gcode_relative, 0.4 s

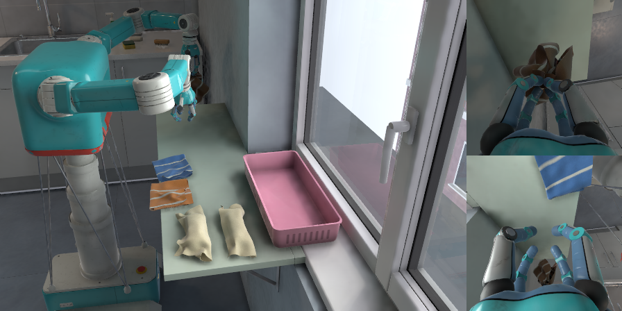R 405 -75 187, 4 34 -94, -61 75 25, 36, tips 0 -25 123, 25 0 123, 0 25 123, -25 0 123. L 455 349 214, 0 -1 -100, -82 -57 1, 6, tips 0 7 124, 11 0 124, 0 -12 123, -10 0 124. Base. Camera 376 -1494 768, 12 88 -47, 99 -14 -1

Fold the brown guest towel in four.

T1 G91 G1 X4.1 Y19.9 Z2.7 A3.4 B-0.8 C1.5 S35.8
T2 G91 G1 X-4.5 Y-36.3 Z3.0 A0.0 B0.5 C15.7 S0.0
